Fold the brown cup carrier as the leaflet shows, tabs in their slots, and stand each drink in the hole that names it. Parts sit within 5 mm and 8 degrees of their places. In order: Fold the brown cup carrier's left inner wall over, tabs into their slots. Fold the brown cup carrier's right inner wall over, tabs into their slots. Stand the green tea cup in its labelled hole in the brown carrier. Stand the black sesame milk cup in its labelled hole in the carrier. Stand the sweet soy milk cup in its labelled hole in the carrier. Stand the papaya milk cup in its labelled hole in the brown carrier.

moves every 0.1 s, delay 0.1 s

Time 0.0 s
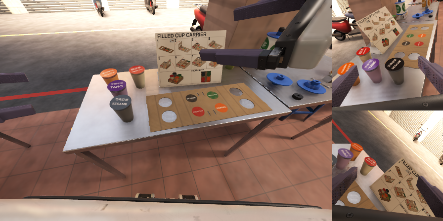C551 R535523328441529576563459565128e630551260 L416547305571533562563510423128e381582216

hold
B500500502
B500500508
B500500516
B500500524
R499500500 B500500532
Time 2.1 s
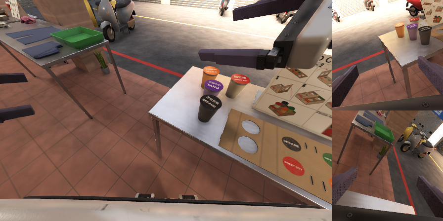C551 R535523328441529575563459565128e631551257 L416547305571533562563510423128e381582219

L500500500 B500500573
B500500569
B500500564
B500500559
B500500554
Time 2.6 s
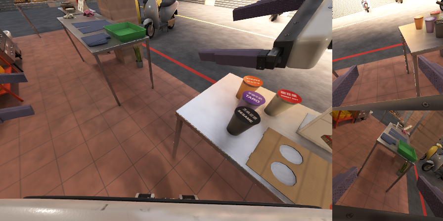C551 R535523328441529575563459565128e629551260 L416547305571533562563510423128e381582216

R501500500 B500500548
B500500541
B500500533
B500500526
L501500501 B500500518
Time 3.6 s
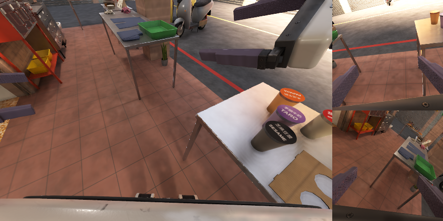C551 R535523328441529575563459565128e630551259 L416547305571534562563509423128e381582215

B462500508
B453499510
B446499511
B441499512
B438500513
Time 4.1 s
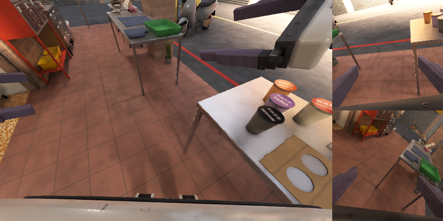C551 R535523328441529575563459565128e630551263 L416547305571533562563510423128e381582220

B435499513
B434499513
B435499513
B438500512
B443500512
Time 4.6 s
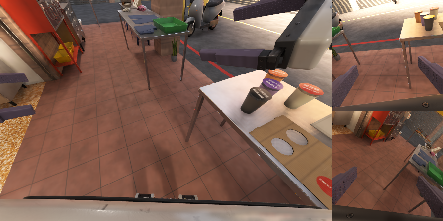C551 R535523328441529576563459565128e630552260 L416547305571533562563510423128e381582216

B449499511
B456499509
B464500507
B474500505
B484500503
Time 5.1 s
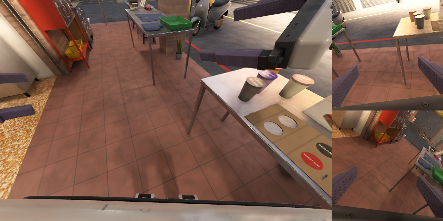C551 R535523328441529576564459565128e630552260 L416547305571533562563510423128e381582216

B493500501
B499500496
B501500488
B501500479
L501500500 B500500470
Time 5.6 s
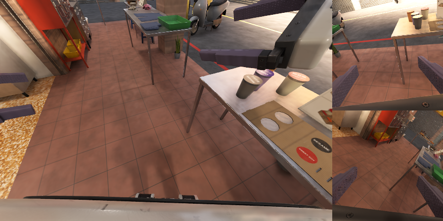C551 R535523328441529576563459565128e630551260 L416547305571533562563510423128e381582216

R501500500 B499500462
B499500454
B499500447
R501500500 L501500501 B499500441
B500500436
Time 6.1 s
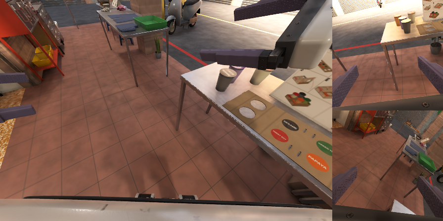C551 R536523328441529576563459565128e630551259 L417547305571534562563509423128e381582216

B500500431
R500500500 B500500427
B500500424
B500500421
B499500420
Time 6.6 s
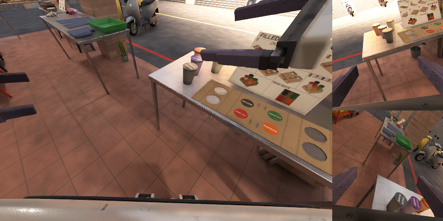C551 R536523328441529575563459565128e629551263 L417547305571534562563509423128e381582212

B499500420
B500500421
B500500423
B500500426
B499500430
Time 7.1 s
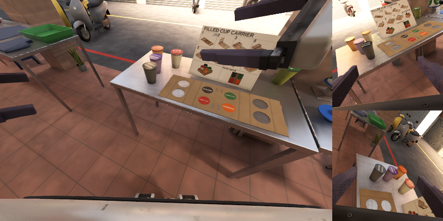C551 R536523328441529576563459565128e629551263 L417547305571534562563509423128e381582213

B499500434
B500500439
B500500445
B500500452
B500500460
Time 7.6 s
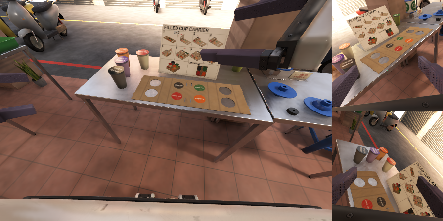C551 R536523328441529575563459565128e630551259 L417547305571534562563509423128e381582216

R499500500 L499500499 B500500468
B500500476
B500500484
R499500500 L499500500 B500500493
hold
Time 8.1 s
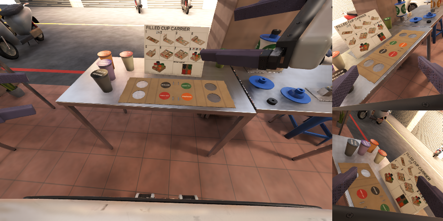C551 R535523328441529576563459565128e630551260 L416547305571533562563510423128e381582216

hold
hold
hold
R501523515492503502493 L516498521509510507480
R503545529484505503489 L532496541517521515469
R504552534482506503500 L536499547518523518500
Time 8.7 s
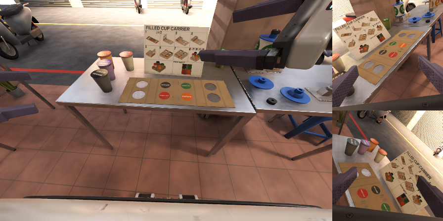C551 R536530333443535574566465567128e628555262 L421547311575533557553521418128e376576224

R504548529484506503487 L535502541517522517461e475450534
R503535519489505502500 L526503529513516513500e480450521
R502520511494503500500 L514504517507508508500e488465507
R501511506497502500500 L508503509505505504500e494478504
R500509506498502500500 L508503507504504504500
